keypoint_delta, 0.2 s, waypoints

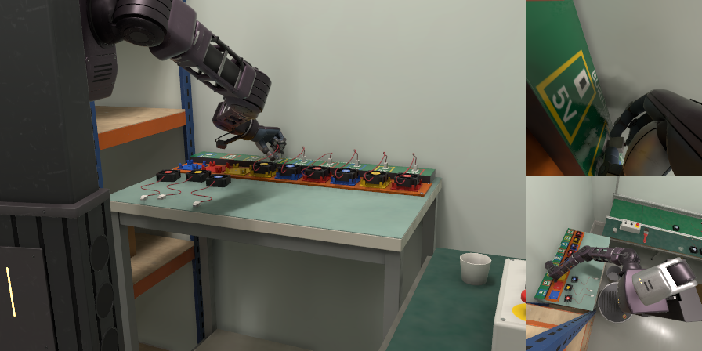R 38 352 1526, 59 79 -17, 46 -15 88, 3, tips 14 28 90, 16 49 92, 5 37 57, -8 35 50, -18 33 46. Base. Camera 379, -1 25 97, 100 3 0

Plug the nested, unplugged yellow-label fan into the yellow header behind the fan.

R501497500497501493504499505t502496501i498507499m500500506r500499504l500500503 B500500500
